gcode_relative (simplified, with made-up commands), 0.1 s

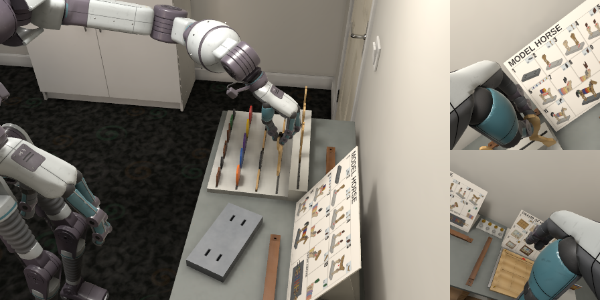R 599 -479 532, 0 0 -100, 100 0 0, 119, tips 21 -14 152, 30 130 154, 6 130 155. L 835 181 251, 4 0 -100, -100 -2 -4, 0, tips 21 -47 152, 33 -66 154, 8 -67 153. Base. Camera 1033 -919 1152, -24 72 -65, 95 30 -2

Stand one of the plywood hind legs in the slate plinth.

T2 G91 G1 X-15.3 Y-21.3 Z1.0 A0.0 B0.0 C-2.1 S0.0
